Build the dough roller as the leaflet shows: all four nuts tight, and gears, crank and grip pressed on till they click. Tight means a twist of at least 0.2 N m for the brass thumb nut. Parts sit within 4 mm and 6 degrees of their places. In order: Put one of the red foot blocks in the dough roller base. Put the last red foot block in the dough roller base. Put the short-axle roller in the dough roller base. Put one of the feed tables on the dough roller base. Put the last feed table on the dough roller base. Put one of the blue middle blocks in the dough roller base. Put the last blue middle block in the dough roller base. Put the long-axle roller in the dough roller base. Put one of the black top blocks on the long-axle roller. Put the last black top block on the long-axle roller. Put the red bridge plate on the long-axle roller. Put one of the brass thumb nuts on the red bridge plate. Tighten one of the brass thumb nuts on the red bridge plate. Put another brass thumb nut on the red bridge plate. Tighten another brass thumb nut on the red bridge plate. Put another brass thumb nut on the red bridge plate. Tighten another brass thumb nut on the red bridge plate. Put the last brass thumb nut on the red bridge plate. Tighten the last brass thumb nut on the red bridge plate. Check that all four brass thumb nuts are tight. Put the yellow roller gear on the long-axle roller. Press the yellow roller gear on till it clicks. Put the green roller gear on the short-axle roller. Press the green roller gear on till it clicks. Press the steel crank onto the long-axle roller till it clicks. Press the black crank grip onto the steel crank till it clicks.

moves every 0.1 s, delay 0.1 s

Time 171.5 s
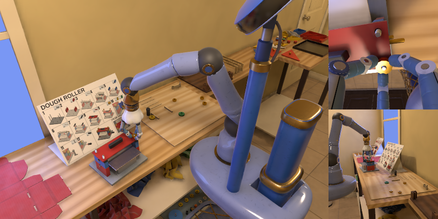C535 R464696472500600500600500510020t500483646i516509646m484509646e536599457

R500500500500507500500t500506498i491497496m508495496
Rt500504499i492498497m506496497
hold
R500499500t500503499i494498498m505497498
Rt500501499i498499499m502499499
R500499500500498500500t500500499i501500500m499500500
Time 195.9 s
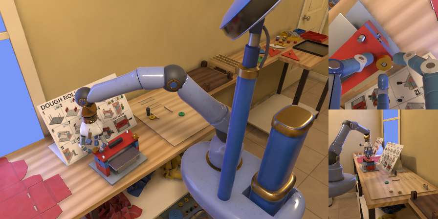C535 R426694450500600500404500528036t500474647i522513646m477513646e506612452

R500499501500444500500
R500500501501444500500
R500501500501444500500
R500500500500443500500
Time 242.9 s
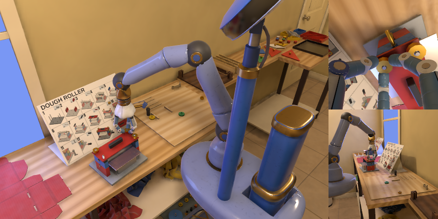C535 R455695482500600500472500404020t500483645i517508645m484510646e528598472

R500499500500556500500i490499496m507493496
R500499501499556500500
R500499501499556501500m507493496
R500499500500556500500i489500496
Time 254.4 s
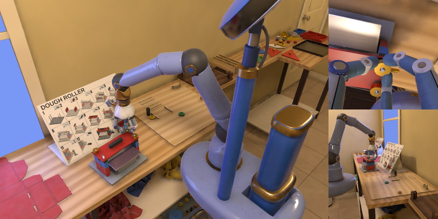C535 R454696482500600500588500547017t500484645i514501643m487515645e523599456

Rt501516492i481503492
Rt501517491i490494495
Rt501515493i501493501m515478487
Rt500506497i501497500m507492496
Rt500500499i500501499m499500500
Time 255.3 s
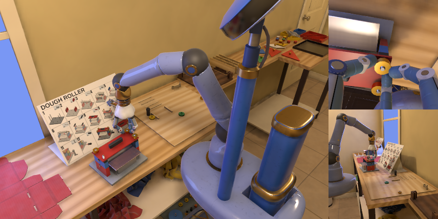C535 R454696482500600500589500545024t500480646i501518640m486515646e524599455

Rt500499500i501499500m498500499
Ri501499500
R500499500
R500497500i501498500m500500501
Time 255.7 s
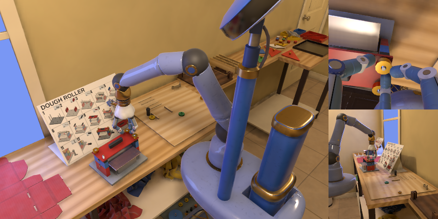C535 R454696481500600500589500545027t500478645i503519640m483515645e524599455

R500492500
R500486500m501500500
R500482500t500499500i506499503m499499500
R500481500t500498501i511497505m497498501
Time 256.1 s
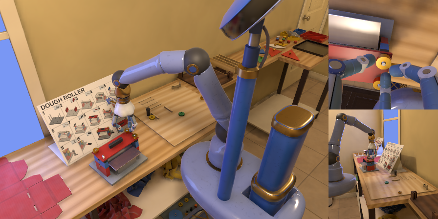C535 R454692481500600500589500545025t500478645i504517640m483515645e525598455

R500487500i513497505m496498501
Rt500498501i511497504
Ri507498502m498500500
Ri505499501
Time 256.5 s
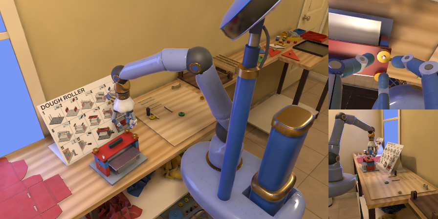C535 R454687481500600500589500545031t500476647i518513646m480513646e527597456

R501500501t500498500i504500501m498500500
R507501507500497500500t500496500i504502501m497501500
R514503515500494500500t500497500
R524505526500489500500i502501500m498501500
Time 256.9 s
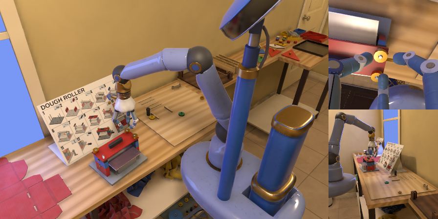C535 R456688483500600500588500547037t500473647i523513647m477513646e527597456

R532507535500486500500
R537508540500483500500
R540509543500482500500
R542510545501481500500
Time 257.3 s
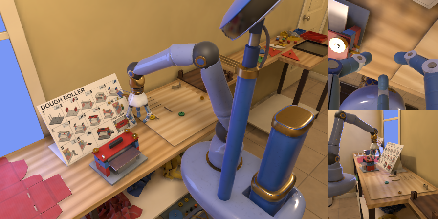C535 R469691498500600500576501566040t500472647i524514647m476514646e533595461

R542509545501481499500
R541509544501481499500
R541510545501481500500e502501512
R542510545500481500500
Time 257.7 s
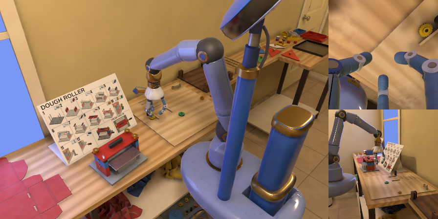C535 R487695518499600500554500584040t500472647i524514647m476514646e538594467

R541509544501481499500
R541509545501481499500
R541509544501481499500
R541509544501481499500
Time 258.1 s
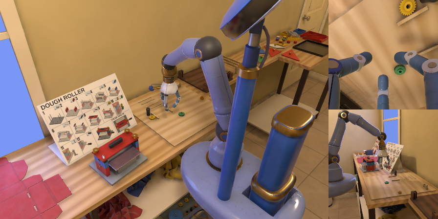C535 R504699537500600499529501596040t500472647i524514647m476514646e538595474

R542509545501481499500
R541509545501481500500
R540509544501482500500
R541509544501482500500
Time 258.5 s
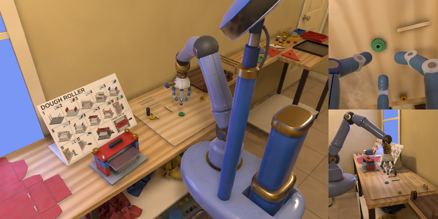C535 R522703557500600500501500600040t500472647i524514647m476514646e537599486

R541509544501481499500
R541510544501481499500
R540510544501481500500
R538509542501482500500
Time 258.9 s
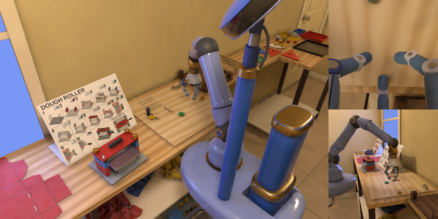C535 R539708576500600499474501597040t500472647i524514647m476514646e541606502

R535508538501484500500
R527506530501487500500
R518504521501491500500
R509501511
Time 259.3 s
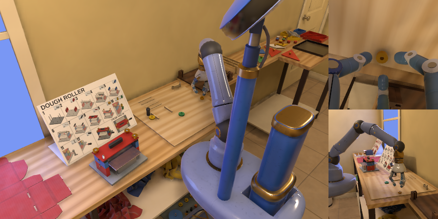C535 R553711591499600499454501589040t500472647i524514647m476514646e548616516

R504500504501499499500
hold
hold
R499508499
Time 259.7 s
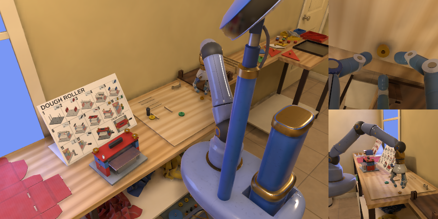C535 R554711593500600500452500587040t500472647i524514647m476514646e549618518

R498516498
R498520498
R499519499501500500500
R500516499
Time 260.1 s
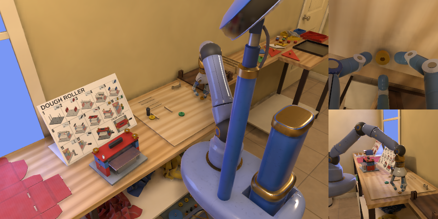C535 R554718592500600500452500587040t500472647i524514647m476514646e549619519

R500513499
R500507500
R500502500
hold
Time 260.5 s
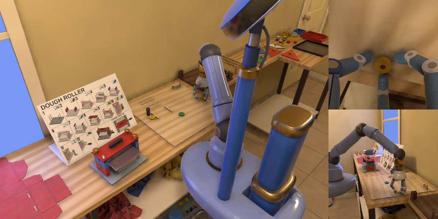C535 R554722592500600501452500587040t500472647i524514647m476514646e548621520

Rt500503500i498499500m502499500
Rt500509500i493496500m507496500
Rt500512500i490494500m510494500
Rt500510500i490494500m510494500
Rt500504498i495497498m505497498
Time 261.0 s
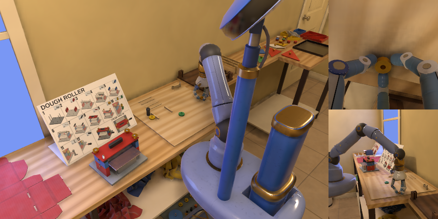C535 R554722592500600501452500587023t500482647i517510647m483510647e548621520

Rt500505497i493496496m507496496
R500499500t500507496i491495494m509495494
R500491500
R500483500
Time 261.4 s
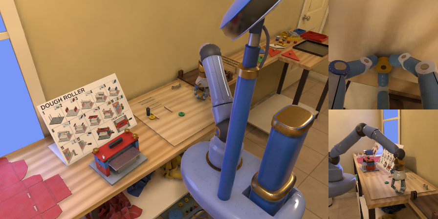C535 R554722592500600501452500587020t500482646i516509646m484509646e548621520

R500480500
R500481500i491495496
R500488500t500507497
R500495500
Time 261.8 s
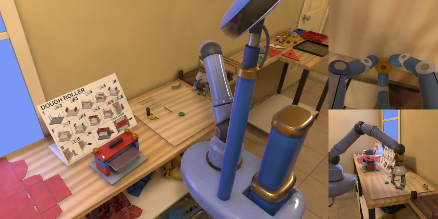C535 R554714592500600501452499587020t500482646i516509646m484509646e549618518

Ri490495495m509495496
hold
R500498499
R498488496500497500500
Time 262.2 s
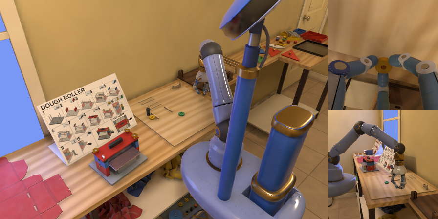C535 R554714592500600501452500587020t500482646i516509646m484509646e549617518

R493477491500492500500
R482473478500481500500
R471476464499470500500
R464481455499463500500e494472462
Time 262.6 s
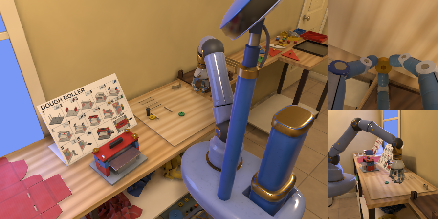C535 R549705585500600501435499576020t500482646i516509646m484509646e549612512

R461486452499460499500
R460489451499459499500
R460490451499458500500
R460489450499458500500
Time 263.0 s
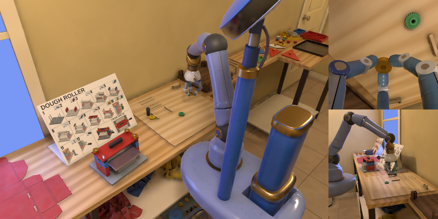C535 R533699565500600501404500527020t500482646i516509646m484509646e548600495

R460489451499458500500
R460489451499458500500
R460489450499458499500
R460489450499458499500
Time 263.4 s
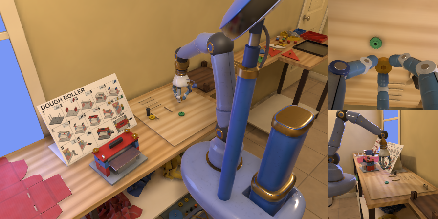C535 R516694544500600501406500466020t500482646i516509646m484509646e550594481

R460490450499458500500
R461492451499458500500
R460492451499458500500i491494496
R460493451499458500500
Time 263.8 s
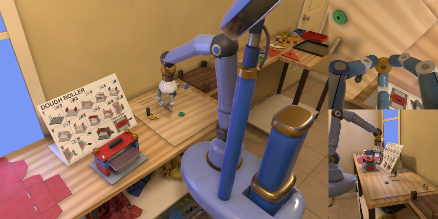C535 R500690522501600501443501418020t500482646i516509646m484509646e551591471

R460495451499459500500
R460496450499458500500
R459497450499458500500
R460498450499458500500
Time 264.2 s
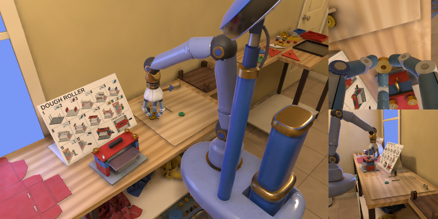C535 R483688501501600501502501400020t500482646i516509646m484509646e549591467

R460498451499458500500
R460498450499458500500
R460499451499458501500
R460499451499458501500
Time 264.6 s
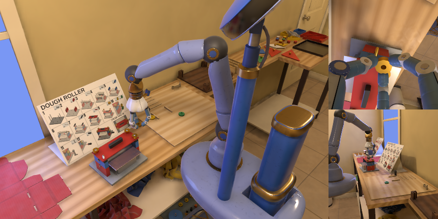C535 R466687480501600501560500420020t500482646i516509646m484509646e542593468

R459499450499458501500
R459499450499459500500
R460499451499459500500t500508496i490495495m508495496
R463500454499461501500
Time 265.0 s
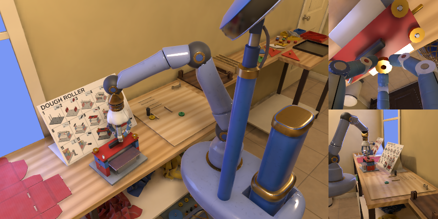C535 R449687458501600501596499471020t500482646i516509646m484509646e528598470

R466501459499465501500
R475505470499474501500
R484509481499483501500
R492507491500492501500
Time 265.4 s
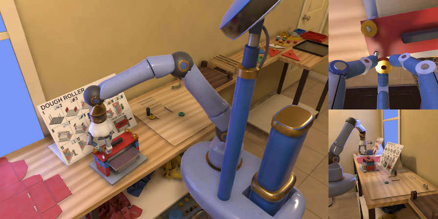C535 R437688442501600500599499517020t500483646i516509646m484509646e513607469

R497503497500498501500
hold
R501499501
hold
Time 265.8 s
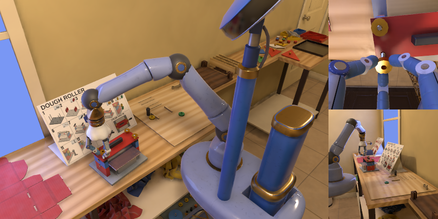C535 R436690441501600500598499521020t500483646i516509646m484509646e510609468

hold
R499501501
R497502501
R498503501
R499503500
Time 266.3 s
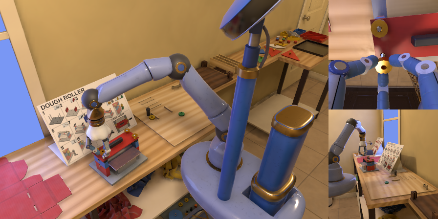C535 R435690441500600500598500521020t500483646i516509646m484509646e510609468

R500503500
R500504500
R500504500
R500504500
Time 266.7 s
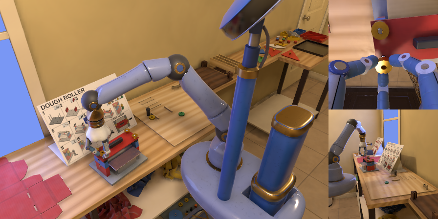C535 R435692441501600500598499521020t500483646i516509646m484509646e509610468

hold
hold
hold
R501502500
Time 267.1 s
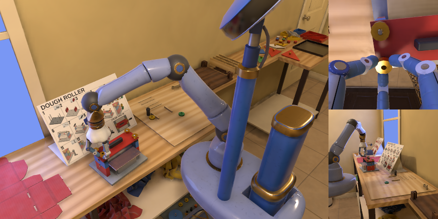C535 R435693441500600500598500521020t500483646i516509646m484509646e509610469

R501505500
R500505500500500501500
R500504500500502501500
R500502501500513500500
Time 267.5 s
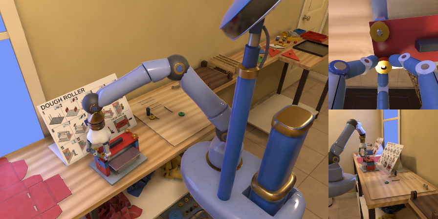C535 R435695441500600500598500521020t500483646i516509646m484509646e509610469

R500501501500526500500
R500501501500541500500
R500501501500551500500e503495486
R500501501500555500500
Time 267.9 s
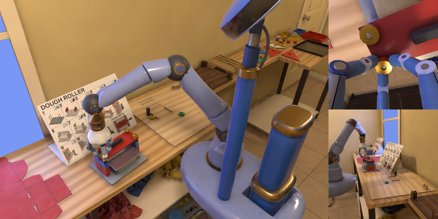C535 R435695441500600500599500484020t500483646i516509646m484509646e509609466

R500500501500556500500
R500500501499557500500
R500501501500557500500
R501501501500556500500
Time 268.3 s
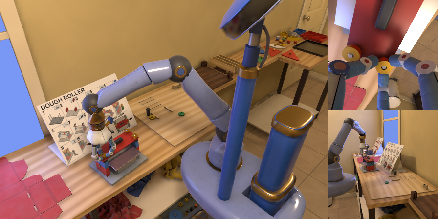C535 R435695441500600500555500417020t500483645i516509646m484509646e511608461

R500500500500556500500
R500500500500556500500
R500500501500556500500
R501500501499557500500
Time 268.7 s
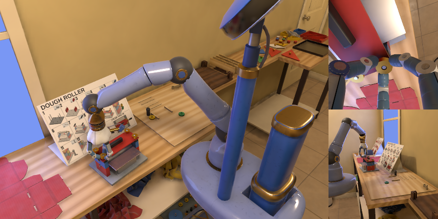C535 R435695441500600500476500403020t500483645i516509646m484509646e511607456

R500500500499556500500
R500500500500556500500t500506498i489494495
R500501500500556500500
R500501500500557500500e502500486
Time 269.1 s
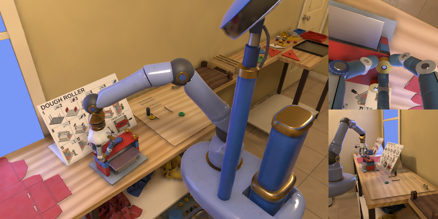C535 R435695441500600500412500453020t500483646i517509646m485509645e512607452

R500500500500557500500
R500500500500556500500
R500500500500556500500t500507497i489496495m507495497
R500501500500556500500
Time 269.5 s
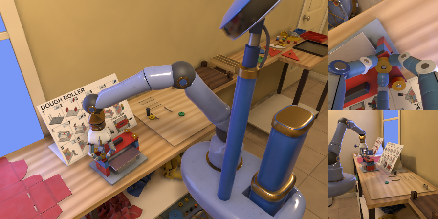C535 R435695441500600500406500535020t500482646i517508646m484509645e512607447

R500501500500556501500
R500500501500556501500
R499500501500556500500
R499500501499557500500
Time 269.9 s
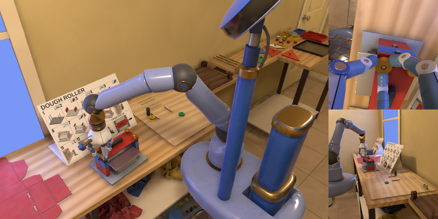C535 R435695441500600500462500593020t500482646i516509646m484508646e513607443

R499500501500556501500e501503486
R500501501500556500500
R500501501500556500500
R499500501500556500500m509497496
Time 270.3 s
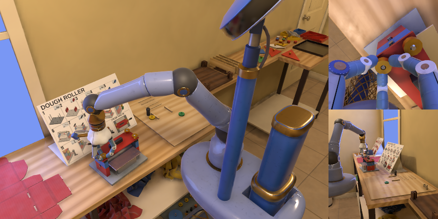C535 R435695441500600500544500590020t500482646i516509646m483508646e513608437

R499500501500555500500
R499501501500546500500
R500500501500535500500
R500500501500519500500
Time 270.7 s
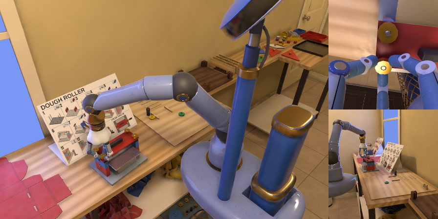C535 R435695441500600500594500534020t500483646i515509646m483509646e513610433

hold
hold
R500498500t500505498i493496497m507497497
R500495500500498500500t500502499i498498499m503499499
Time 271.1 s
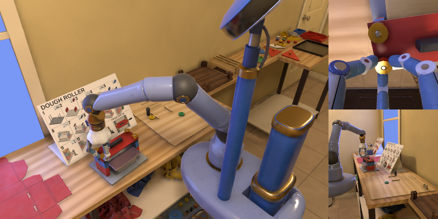C535 R435695441500600500599500517020t500483646i515509646m483509646e513610432

R500494500500487500500t500499500i500500499m499500500
R500495500500473500500t500499500i501500500m499500500
R500497500500459500500t500498500i501501500m499501500
R500499499500449500500t500497500i502501500m499502500
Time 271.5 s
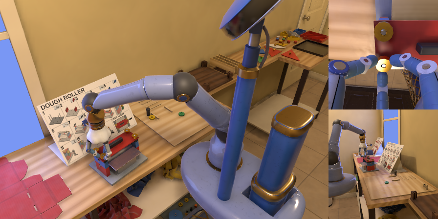C535 R435694441500600500593500536023t500482646i517510646m481509647e513610433

R501500500501445500500t500494500i504502500m496503500e501496508
R501500500501444501500i504502500
R501499499500444500500t500496500
R501499501500444500500i502501500m499501500
